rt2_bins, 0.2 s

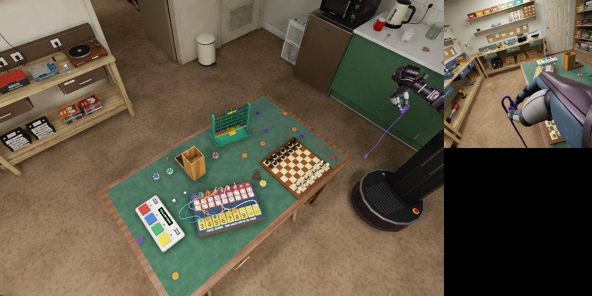R 518 -162 562, 10 81 -58, 99 -12 0, 1, tips 12 29 105, 13 49 106, 6 37 55, -8 36 49, -18 35 45. Base. Camera 1695 361 1472, -21 -55 -81, -94 35 0

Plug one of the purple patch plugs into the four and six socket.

0 128 128 128 128 128 128 255 128 128 128 128 128 128 128 128 128 128 128 128 128 128 128 130 141 125
